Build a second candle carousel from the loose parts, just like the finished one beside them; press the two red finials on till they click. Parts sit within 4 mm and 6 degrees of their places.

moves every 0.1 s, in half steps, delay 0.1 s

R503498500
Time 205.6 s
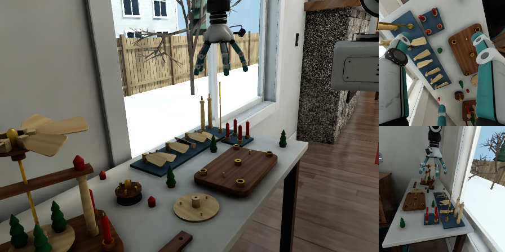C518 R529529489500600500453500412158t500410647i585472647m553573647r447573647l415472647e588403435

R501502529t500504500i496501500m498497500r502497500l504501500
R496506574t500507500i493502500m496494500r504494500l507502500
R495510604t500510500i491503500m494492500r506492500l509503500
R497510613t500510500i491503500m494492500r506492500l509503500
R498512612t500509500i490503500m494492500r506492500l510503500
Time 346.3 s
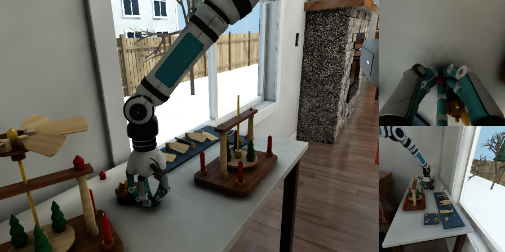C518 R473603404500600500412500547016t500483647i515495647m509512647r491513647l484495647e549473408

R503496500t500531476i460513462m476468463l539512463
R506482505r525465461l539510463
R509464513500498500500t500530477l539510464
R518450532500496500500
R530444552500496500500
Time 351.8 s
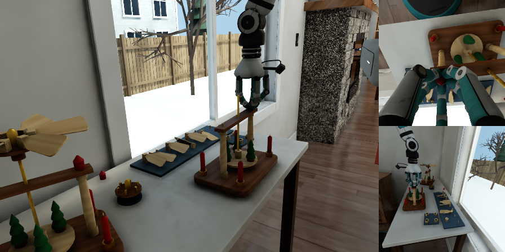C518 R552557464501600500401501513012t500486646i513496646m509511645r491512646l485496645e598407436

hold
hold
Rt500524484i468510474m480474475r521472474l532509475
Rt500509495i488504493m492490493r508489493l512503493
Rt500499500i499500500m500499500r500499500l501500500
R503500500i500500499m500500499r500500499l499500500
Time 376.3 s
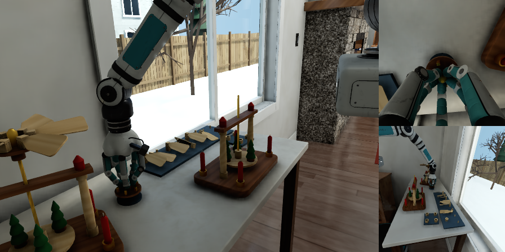C518 R456594414500600500401500514014t500486647i516495647m509513647r491512647l487496648e530460405

Rt500502498i498500499m498497498r502498498l504501498
Rt500508495i491503494m493490493r506491493l511504493
Rt500514492i485506489m489484489r511485489l519506488
Rt500517491i480507486m486481486r513481486l523507485
R503484500t500516491i481507487l522507485
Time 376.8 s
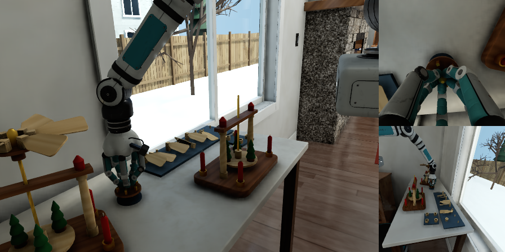C518 R456594414500600500401500514011t500488646i513496646m509512647r493511646l489497647e530460405

R503460500t500515491
R507446503
R515448507500498500500
R533444516500494500500
R557432528500492500500
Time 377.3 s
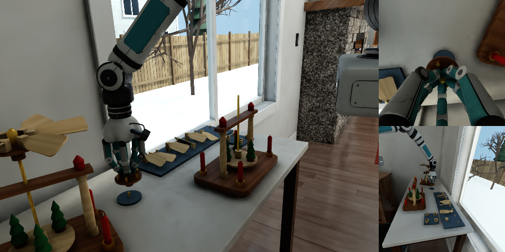C518 R458583415500600500401500513010t500488646i513496646m508512647r493511646l489497647e533453404

R574422535500490500500
R585418540500488500500
R591420541500488500500
R593424541500488497500
R597426539500486497500
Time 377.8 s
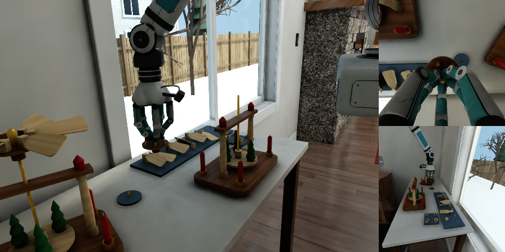C518 R479562425499600500400499503010t500488646i513496646m508512647r493511646l489497647e549430408

R598428538499486498500r511481487l521506486
R600428534499484498500
R600426530500482497500
R600426530502482499500
R604432532502482499500
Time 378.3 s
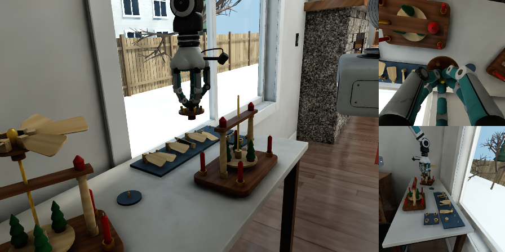C518 R506543434499600500401499487010t500488646i513496646m508512647r493511647l489496647e573412408

R608438534500484497500
R609446535499488498500i482508487r511481486
R598458534499492498500
R576472527500494497500
R551490520
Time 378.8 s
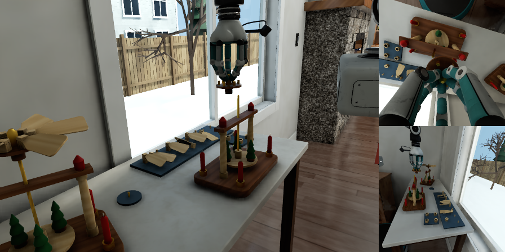C518 R533528443499600499403499476010t500488646i513496646m508512647r492511647l489496647e600403401

R529508514
R515514507
R507508503500498500500
hold
hold
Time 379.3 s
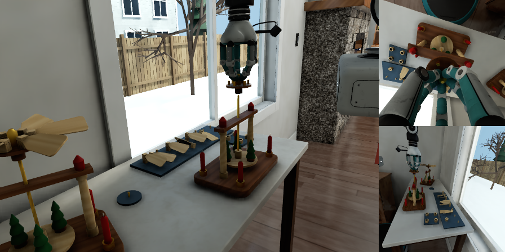C518 R538530446500600500403499474010t500488646i513496646m508512647r492511647l489496647e603403400

R500498503500506500500
R499502506500510500500
R501512504500508500500
R501522502
R503528500
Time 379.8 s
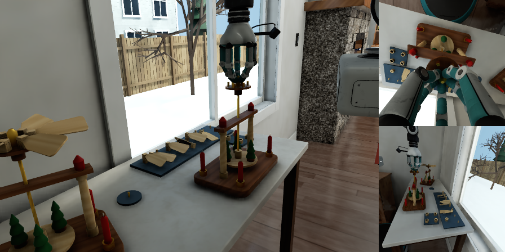C518 R538532446500600500402500479010t500488646i513496646m508512647r492511647l489496647e602403401

R503526500
R503514500
hold
hold
R500498500t500511493i486506491m490486490r508485490l516505490
Rt500504498i495502497m497495497r503495497l506502497
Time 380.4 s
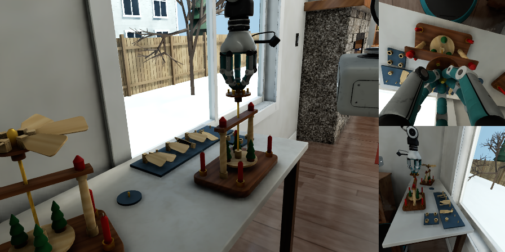C518 R538536446500600500402500479010t500488646i513496646m508512647r492511647l489496647e599403403

Rt500499500i501500500m500501500r500501500l499500500
hold
R503500500t500499500m500500499r500500499
Ri501500499m500500499r500500499l500500499
Rt500497499i503499499m502502499r498502499l498499499
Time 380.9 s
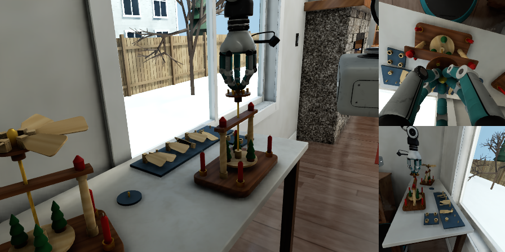C518 R538536446500600500402500479014t500486647i515495646m509514647r491512647l487496647e598403403

Rt500493499i507498500m504505500r496505500l492497499
Rt500491500i508497501m505506500r495506500l491497500
Rt500494500i506498501m503504500l493498500
Ri502499500m501501500r498502500
Ri499500500l499500500
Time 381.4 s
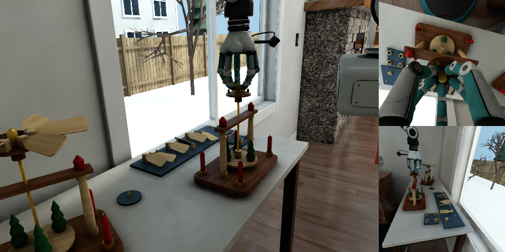C518 R538536446500600500402500479029t500478646i522493646m513519646r487518646l479493646e598403404

R503494500
R503478500
R501464504
R496464518
R490472534
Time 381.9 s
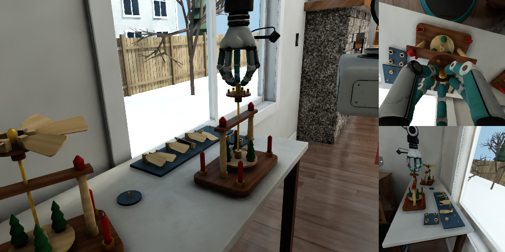C518 R538532446499600500402499479029t500477646i521493646m513518646r487518646l478493646e601403402

R480482558
R474492580
R472512596
R474526595
R486520559
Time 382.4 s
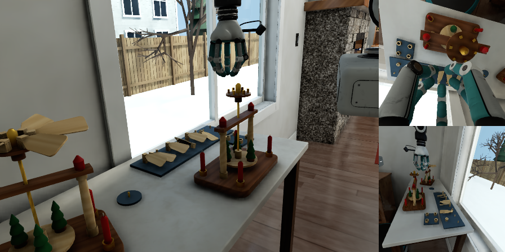C518 R532529464500600499402500479029t500477646i521493646m513518646r487518646l478493646e593406410

R497506520
hold
hold
hold
hold
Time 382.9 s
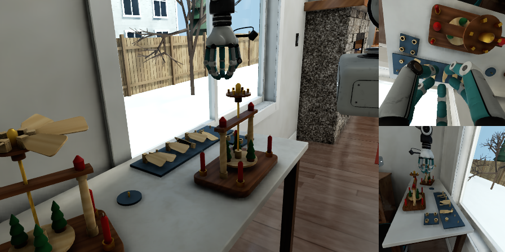C518 R530532471500600500402500479029t500477646i521493646m513518646r487518646l478493646e589408416

hold
R502498499
hold
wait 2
Rt500482500i498501500m506508500r505493500l502501500
Rt500473504r510486491
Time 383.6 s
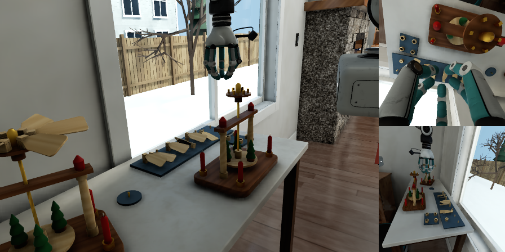C518 R529532471500600500402500479029t500477646i521493646m513518646r487518646l478493646e589408416

Rt500469504m506508500r510486490
Rt500469501r510487490l501500500
Rt500469497r509488488
Rt500469494r509488487
Rt500470491m501501500r508489487
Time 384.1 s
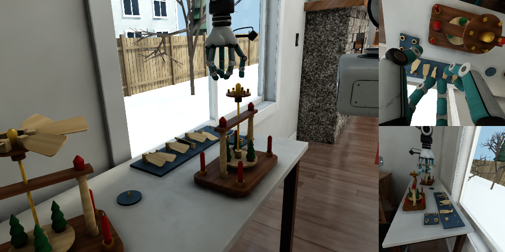C518 R529532471500600500402500479056t500428648i519494646m520527646r501498633l480494646e589408416

Rt500473489r507490486
Rt500480491r507491485
Rt500487493r506492485
Rt500491496r504494487
Rt500492496r502497490
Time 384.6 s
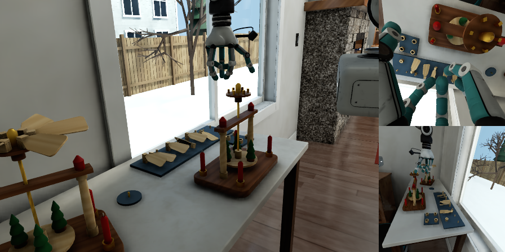C518 R529532471500600500402500479090t500395636i519494646m520528646r512484611l480494646e589408416

Rt500492496r501499492
Rt500493495r500500493
Rt500493495r500500493
R504498499t500493495r500500493
Rt500493494r500501493
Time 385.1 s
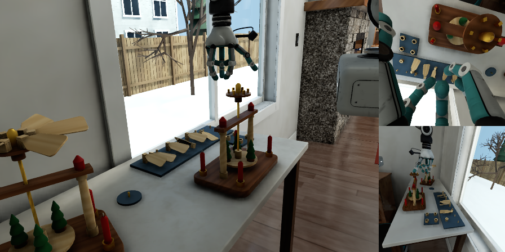C518 R529532471500600500402500479098t500385631i519494646m520528646r513482600l480494646e589408416

Rt500494495
hold
Rt500498498
Rt500501501m495493501
Rm493491499
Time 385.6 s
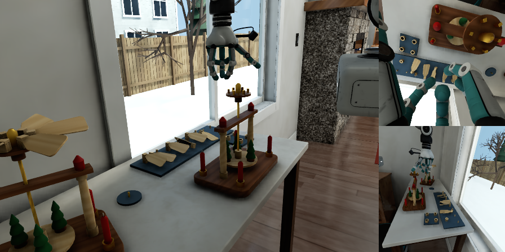C518 R530532471500600500402500479104t500376623i519494646m520528646r513483593l480494646e589408416

Rt500501500m490487494
Rt500500499m490486492
Rt500499499m491487492
Rm492489494
Rm493490494
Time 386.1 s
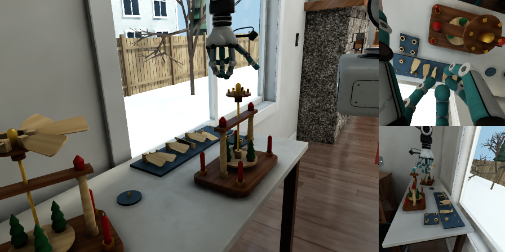C518 R530532471500600500402500479088t500378625i519494646m507510639r513483593l480494646e589408416

Rm493490494
Rm493491494
Rm493491493
Rm494491492
Rm494492493
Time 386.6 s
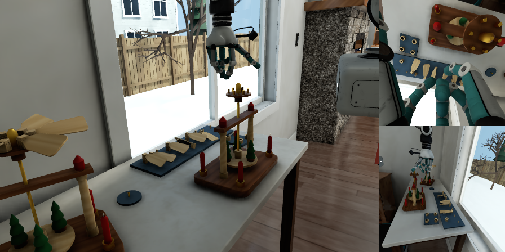C518 R530532471500600500402500479084t500376623i519494646m497496630r513483593l480494646e589408416

hold
R493510522496510501500
R475532562488530504500
R462550591482544506500
R462558598482546506500
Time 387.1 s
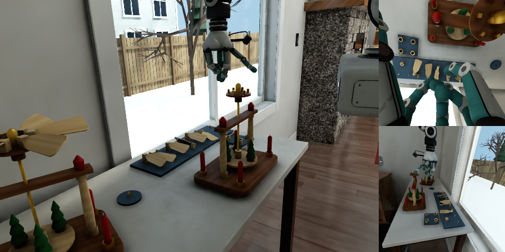C518 R526537480498600494400497494089t500376623i519494646m492490624r513483593l480494646e585411422

R464560594483546507500
R467564592484546509500
R472568589484544509500
R478572587483542510500
R483578583484540509500
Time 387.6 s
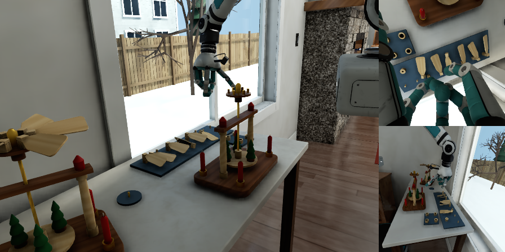C518 R516555505486597480407495537089t500376623i519494646m492490624r513483593l480494646e573432448

R491584580486540508500
R497588576486538508500
R504590571489536508500
R509592565492534506500
R516592560492530503500
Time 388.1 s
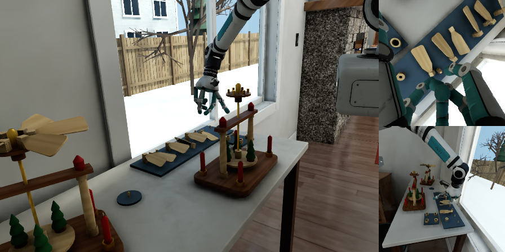C518 R514579526472592474427497568089t500376623i519494646m492490624r513483593l480494646e572461467

R516572543496520501500
R507534517
hold
hold
hold
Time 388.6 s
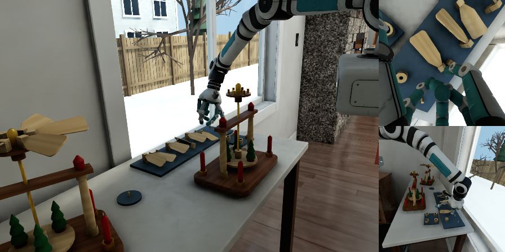C518 R516591534468591474435499576089t500376623i519494646m492490624r513483593l480494646e574479473

hold
R500498500500502500500
R499496498
hold
hold
hold
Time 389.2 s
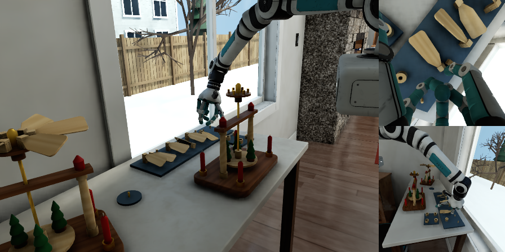C518 R515591534468591474436499577089t500376623i519494646m492490624r513483593l480494646e574479472

R495518493500498503500
R489536488498496504500
R488540487
R487530489501498502500
R494516492501500502500
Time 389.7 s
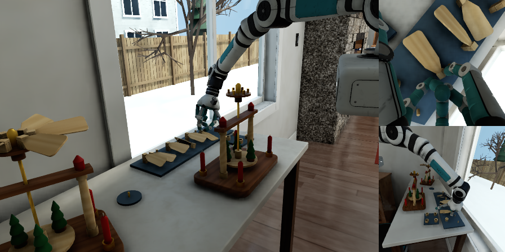C518 R513598532467590473434499575089t500376623i519494646m492490624r513483593l480494646e573485473

hold
hold
hold
Ri493502500l507502500
hold
Ri493502500l507502500
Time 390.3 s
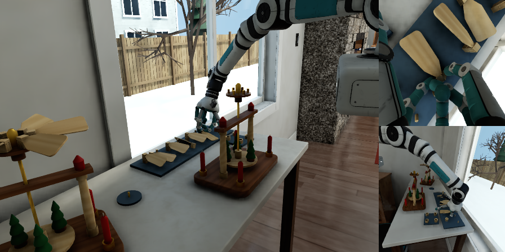C518 R512600531467590473435498576089t500376623i518494646m492490624r513483593l481494647e572487473

Ri493502500l507502500
Ri493502499l507502499
Ri493502499l507502499
Ri493502499l507501499
Rl507500499
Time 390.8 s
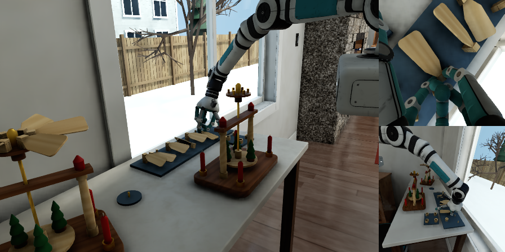C518 R512600531467590473435498576089t500376623i513496649m492490624r513483593l487497648e572486473

Ri490500497l510500497
Rl513501494
hold
hold
R500480497
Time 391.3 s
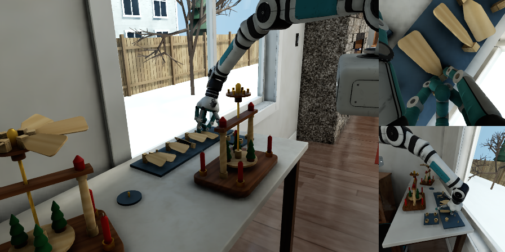C518 R512600531467590473435498576089t500376623i515497651m492490624r513483593l490497649e572486473

R502458496
R503444490499500498500
R509440481497500495500
R513420466494502492500
R520400452493504490500
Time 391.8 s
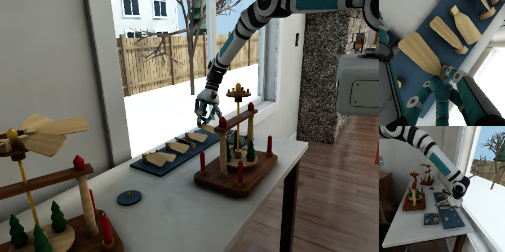C518 R513589530468591472435500576089t500376623i515496651m492490624r513483593l490497649e572476471

R525392438494504487500
R526394430492506486500
R527398424495506486500
R528402421498506487500
R530408415499506488500
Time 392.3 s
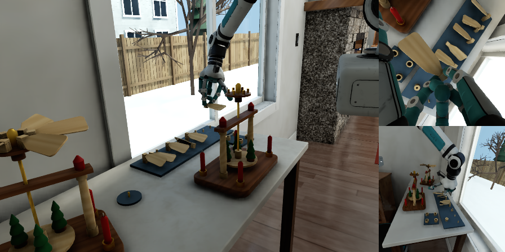C518 R520562513476592469440511579089t500376623i515496651m492490624r513483593l490497649e575445460

R531412409502506489500
R534418407505506489500
R534422402505506489500
R537430397506506491500
R539438393507506493500
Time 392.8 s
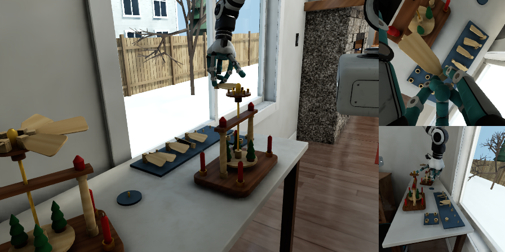C518 R529539489483595474446513583089t500376623i515496651m492490624r513483593l490497649e584418437

R543446391509506491500
R542454389509508491500
R541466385510510493500
R538480384511510492500
R529504393510510493500
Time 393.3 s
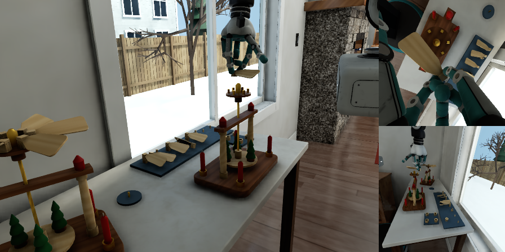C518 R540526460488598485453508588089t500376623i515496651m492490624r513483593l490497649e601404407

R522524411508508494500
R513522449505506497500
R504508485
hold
hold
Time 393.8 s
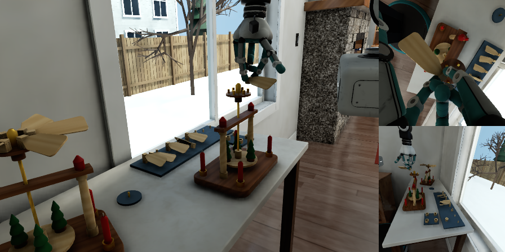C518 R545529441492599493460503592089t500376623i515496651m492490624r513483593l490497649e611402395

hold
hold
hold
R502500503
hold
hold
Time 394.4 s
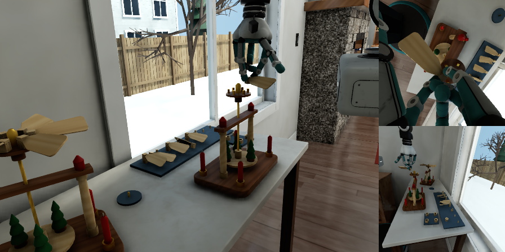C518 R545529441492599493460504591089t500376623i515496651m492490624r513483593l490497649e610402395

hold
R490494497494506502500
R482492496489510505500
R487508495491508504500
R495528496
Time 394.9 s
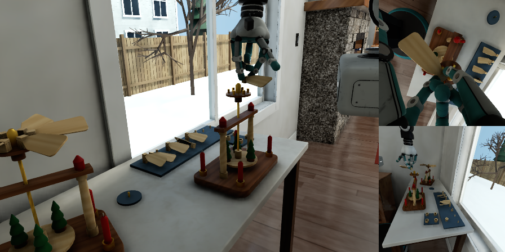C518 R542528440489599488464507593089t500376623i515496651m492490624r513483593l490497649e609402396

R499530498500502500500
R500524500
R503520500
R503518500
R503510500
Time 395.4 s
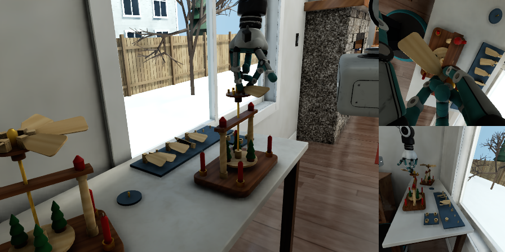C518 R542536440489599488465508593089t500376623i515496651m492490624r513483593l490497649e604402400

hold
hold
Ri506496501l493498501
Ri506495501
Ri506495501l493498501
